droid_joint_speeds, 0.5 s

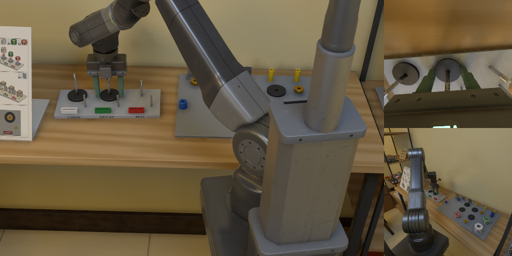R joints -40 57 67 0 55 46, 567 337 26, 0 0 -100, -11 -99 0, 57. Torso joints 442. Base. Camera -807 298 975, 77 -12 -62, -14 -99 1

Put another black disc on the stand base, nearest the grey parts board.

[0.00, -0.01, 0.00, 0.00, 0.01, 0.00, 0.33, 0.000, 0.000, 0.000, 0.000]
